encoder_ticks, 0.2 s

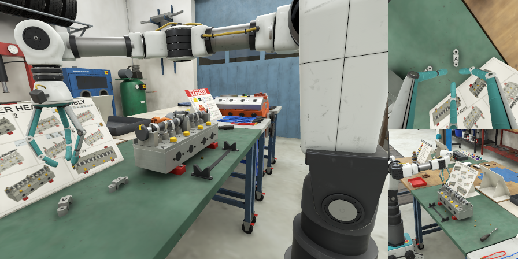R joints 95 -2 -95 55 -87 87 -145, 595 159 902, 0 0 -100, 93 37 0, 35, tips 0 -24 199, 21 12 199, -21 12 199. Torso joints 317. Base. Camera 49 368 1083, 53 -82 -23, -84 -54 -4
3129,2024,972,2668,1063,3036,398,35,0,-24,199,21,12,199,-21,12,199,317,0,0,2048

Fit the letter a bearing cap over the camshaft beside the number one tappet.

3080,1996,953,2620,1043,2994,367,35,0,-24,199,20,12,199,-20,12,199,317,0,0,2048
